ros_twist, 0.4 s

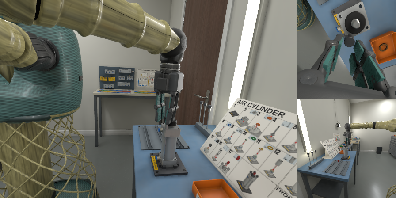R 602 -440 220, 0 0 -100, 74 -67 0, 26. Base. Camera 471 -862 376, 16 96 -22, 99 -15 6

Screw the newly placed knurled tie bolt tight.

twist: {linear: {x: 0.030, y: -0.010, z: 0.000}, angular: {x: 0.01, y: 0.00, z: 1.88}}
gripper: {position: 0.026}
cmd_vel: {linear: {x: 0.000, y: 0.000}, angular: {z: 0.000}}
